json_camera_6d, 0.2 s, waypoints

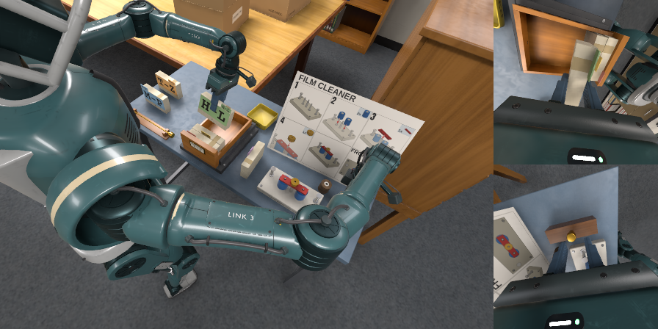R 301 106 746, -8 57 82, -56 65 -50, 33. L -100 -200 824, -30 63 72, -52 53 -67, 28. Base. Camera 771, 7 -55 -83
{"right": {"position": [0.301, 0.106, 0.746], "rotation": [0.821, 0.503, -0.268, -0.565, 0.653, -0.505], "gripper": 0.033}, "left": {"position": [-0.100, -0.200, 0.824], "rotation": [0.803, 0.571, -0.168, -0.516, 0.527, -0.675], "gripper": 0.028}, "base": [0.000, 0.000, 0.000]}

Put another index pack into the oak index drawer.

{"right": {"position": [0.301, 0.105, 0.746], "rotation": [0.821, 0.503, -0.269, -0.565, 0.652, -0.505], "gripper": 0.033}, "left": {"position": [-0.100, -0.178, 0.838], "rotation": [0.804, 0.570, -0.169, -0.511, 0.517, -0.686], "gripper": 0.000}, "base": [0.000, 0.000, 0.000]}
